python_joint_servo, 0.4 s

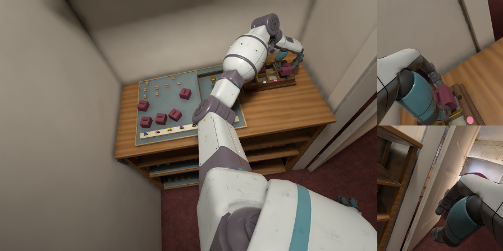R joints 1 28 -43 109 -72 -47 104, 428 -70 624, 56 13 -82, 83 -17 53, 30, tips 21 33 154, 30 83 155, 6 83 154. L joints 69 33 -26 63 72 -76 -51, 873 328 892, 2 -5 -100, -57 82 -5, 40, tips 21 -27 153, 29 -87 154, 5 -88 154. Torso joints 494. Base. Camera 61 249 1604, 38 40 -83, 51 -84 -18
right.servo_j([0.016, 0.480, -0.756, 1.906, -1.252, -0.815, 1.808])
right.gripper.move(0.030)
right.move_thumb(0.021, 0.033, 0.154)
right.move_index(0.030, 0.083, 0.155)
right.move_middle(0.006, 0.083, 0.154)
left.servo_j([1.204, 0.571, -0.452, 1.096, 1.265, -1.321, -0.896])
left.gripper.move(0.040)
left.move_thumb(0.021, -0.027, 0.153)
left.move_index(0.029, -0.087, 0.154)
left.move_middle(0.005, -0.088, 0.154)
torso.move(0.494)
base.move(0.000, 0.000, 0.000)

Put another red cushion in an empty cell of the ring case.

left.servo_j([1.197, 0.566, -0.451, 1.085, 1.264, -1.311, -0.907])
left.gripper.move(0.025)
left.move_thumb(0.023, -0.044, 0.149)
left.move_index(0.029, -0.074, 0.151)
left.move_middle(0.006, -0.081, 0.152)
